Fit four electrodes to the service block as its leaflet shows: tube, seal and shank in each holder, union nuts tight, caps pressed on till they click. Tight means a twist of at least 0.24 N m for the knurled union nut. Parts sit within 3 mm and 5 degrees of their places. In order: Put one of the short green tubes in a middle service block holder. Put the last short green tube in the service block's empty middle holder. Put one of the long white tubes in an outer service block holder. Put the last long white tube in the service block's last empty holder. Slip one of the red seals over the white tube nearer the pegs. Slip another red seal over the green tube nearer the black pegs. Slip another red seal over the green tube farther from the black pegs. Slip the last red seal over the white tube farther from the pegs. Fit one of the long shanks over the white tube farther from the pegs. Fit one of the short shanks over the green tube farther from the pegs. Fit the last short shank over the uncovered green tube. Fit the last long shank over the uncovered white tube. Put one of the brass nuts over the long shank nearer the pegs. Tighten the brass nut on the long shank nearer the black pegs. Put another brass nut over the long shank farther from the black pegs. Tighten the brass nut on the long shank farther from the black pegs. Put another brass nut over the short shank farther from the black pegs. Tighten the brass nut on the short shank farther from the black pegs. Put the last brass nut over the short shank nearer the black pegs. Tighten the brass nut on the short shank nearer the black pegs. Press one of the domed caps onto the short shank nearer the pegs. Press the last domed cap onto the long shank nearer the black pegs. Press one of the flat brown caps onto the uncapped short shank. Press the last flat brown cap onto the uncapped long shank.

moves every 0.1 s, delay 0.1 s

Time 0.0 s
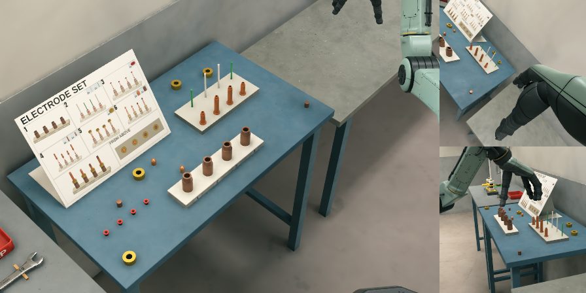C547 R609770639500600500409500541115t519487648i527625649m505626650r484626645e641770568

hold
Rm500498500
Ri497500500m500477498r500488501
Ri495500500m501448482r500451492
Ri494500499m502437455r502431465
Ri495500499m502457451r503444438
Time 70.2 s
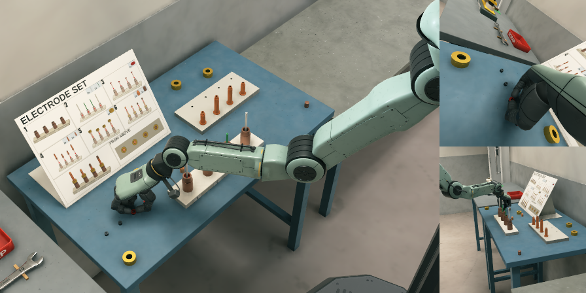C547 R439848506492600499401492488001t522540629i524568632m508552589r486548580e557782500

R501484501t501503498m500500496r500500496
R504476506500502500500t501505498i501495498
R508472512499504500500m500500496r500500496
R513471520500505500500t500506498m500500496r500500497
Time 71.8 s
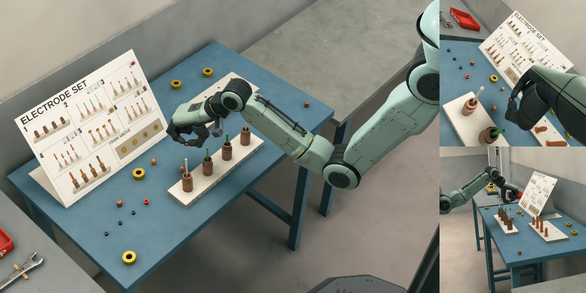C547 R480817548492600502407491536002t522540629i525568631m508555576r486551568e586796504

R546491516500511499500
R541494514500509499500
R534497512500506498500
R524502508500504498500
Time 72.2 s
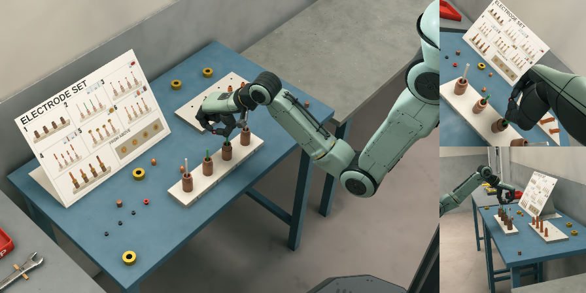C547 R500813555492600504414491550002t522540629i525568631m508555576r486551568e597799501

R514505505500503499500
R507504502
R502501501
hold
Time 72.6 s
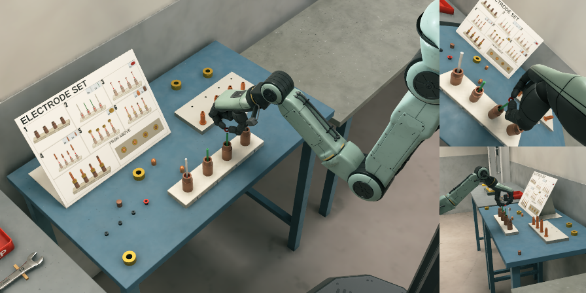C547 R507814557493600504416492554002t522540629i525568631m508555576r486551568e602800499

hold
R500505501
R501510501
R501510501
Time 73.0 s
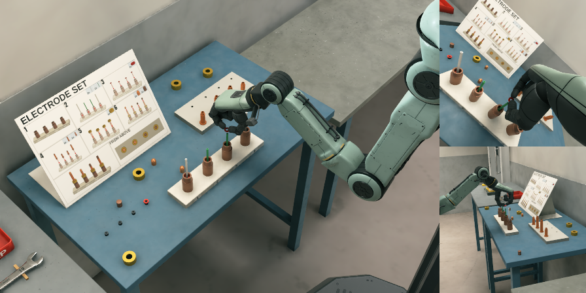C547 R507815557493600504416492554002t522540629i525568631m508555576r486551568e602800499

R500509500
R500513500
R500518500t501505497i501496498
R500520500t501504498i500497499m500499501r500500501
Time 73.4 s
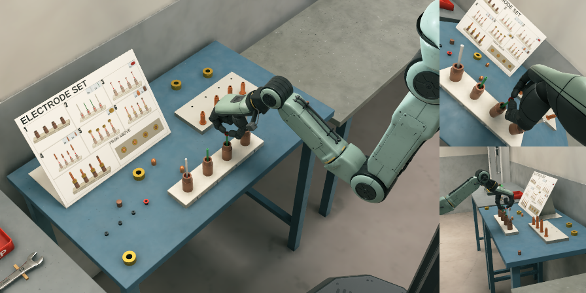C547 R507820558494600504416492554002t522540629i525568631m508555576r486551568e603800498

R500519499m500499503r500499502
R500513500m500499503r500499503
R500508500m500499503
R500504500
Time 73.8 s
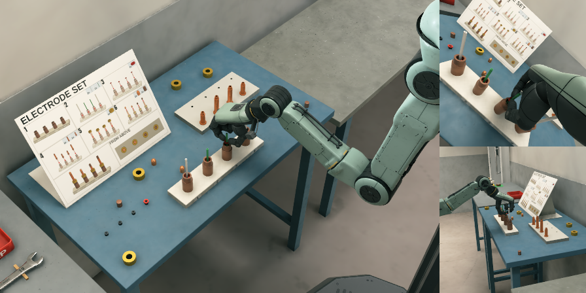C547 R507828558494600504416492554001t522540629i524568631m508553578r486550570e606801497

hold
hold
hold
Rt500502499i500498499
Rt500499500i500499500
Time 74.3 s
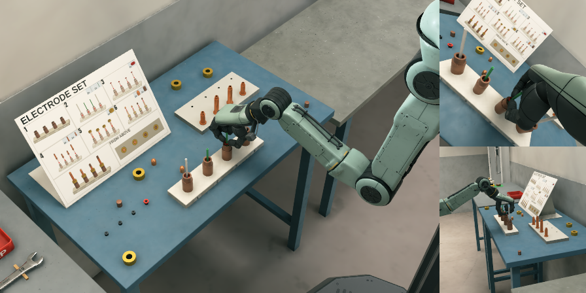C547 R507829558493600504416492554001t522540629i524568632m508553580r486550571e606801496

Ri500501500
Rt500499500
Rt500498500i499504500m500500502r500499502
Rt500495500i499507499m500501504r500499505
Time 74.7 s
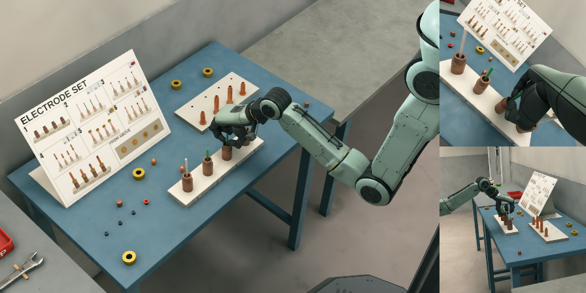C547 R507829558493600504416492554002t522539629i524569632m508553580r486550571e606801496

Rt500496500m500501505r500499506
Rt500499500m500501504r500499505
Rt500501500r500499504
Rm500500502
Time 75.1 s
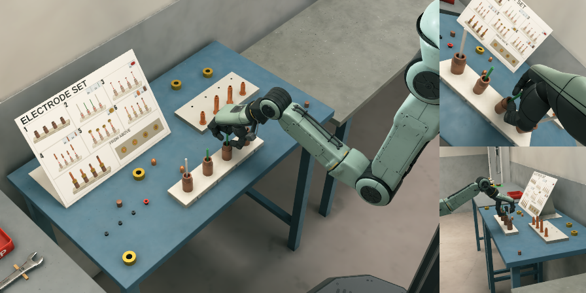C547 R507829558493600504416492554009t522536629i524576631m508554586r486548578e606801496

R500496500t500501500m500500502
R500488500m500500502
R500478500t500496500i499504500m500500502
R500470500t500496500m500499502
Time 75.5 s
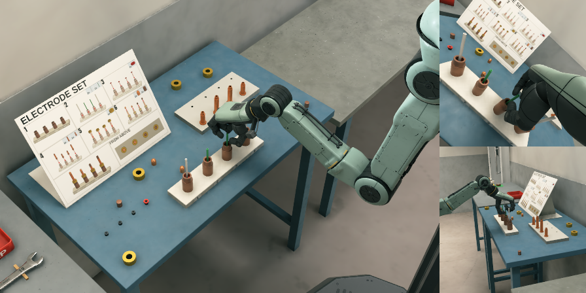C547 R507825558493600504416492554009t522537629i523576631m508553588r486548579e606801497

R495470499i500503500
R488476497
R477485494500501500500
R465491491500502500500
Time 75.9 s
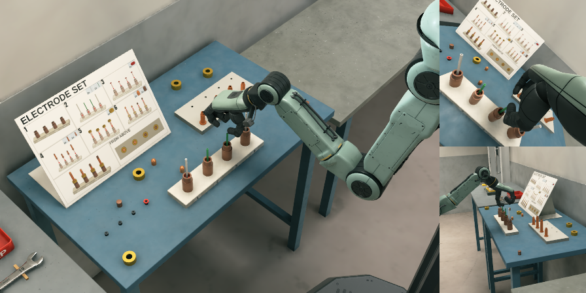C547 R504813557493600505417492555014t522533629i523580631m508553590r486548579e600800500

R457497489
R453501488500502500500
R453504486500503500500
R454506482500503501500
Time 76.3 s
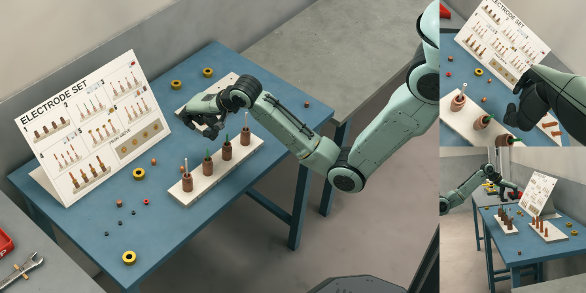C547 R485813551494600505418493557014t522533629i523580631m508553590r486548579e587796503

R456506477500503501500
R458506473500503501500
R462506469500503501500
R467507464500503501500
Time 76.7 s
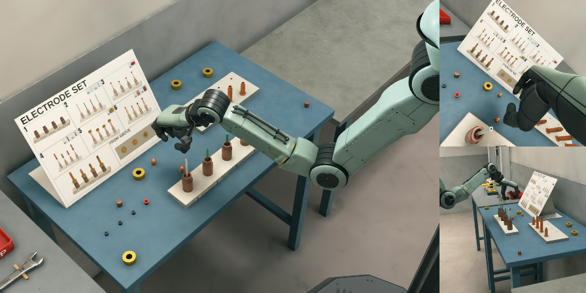C547 R465816541494600505421493561014t522533629i523580631m508553590r486548579e574792502

R472508463500503501500
R477509464501503501500
R481513468500503500500
R484519473500503500500
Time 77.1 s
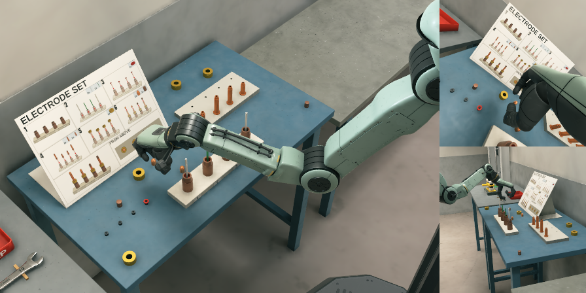C547 R454820524494600505424492565014t522533629i523580631m508553590r486548579e566788496

R488524479500502501500
R491527486500501501500
R495524492500501501500
R498518496
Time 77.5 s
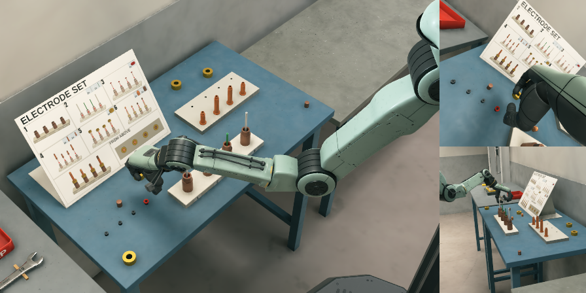C547 R449830516495600506427492567014t522533629i523580631m508553590r486548579e563786492

R500512499
hold
hold
hold
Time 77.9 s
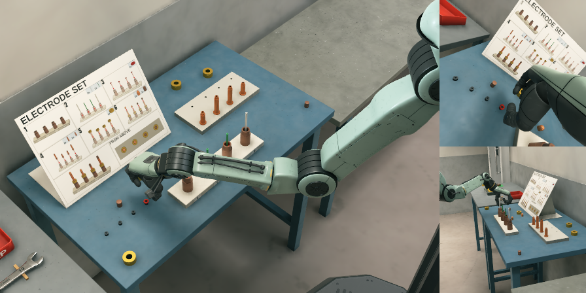C547 R448835516494600506427492568014t522533629i523580631m508552590r486548579e563786492

hold
R500505500
R500512500
R500518500
R500522500
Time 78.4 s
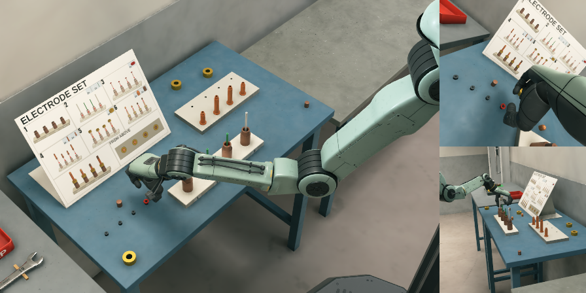C547 R448837516494600505427492568014t522533629i523580631m508552590r486548579e563787492

R500521500
R500517500500500500500t500502500i500498500
R500512500t500505500i500495500
R501507500i500495500
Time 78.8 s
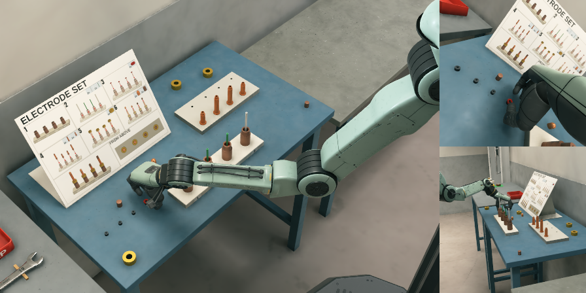C547 R448846516494600506427492568013t522534629i523579631m508552590r486548579e563786492

R501503500i501495500
Ri501495500
Rt500501500i501495500
Rt500502500i500495500
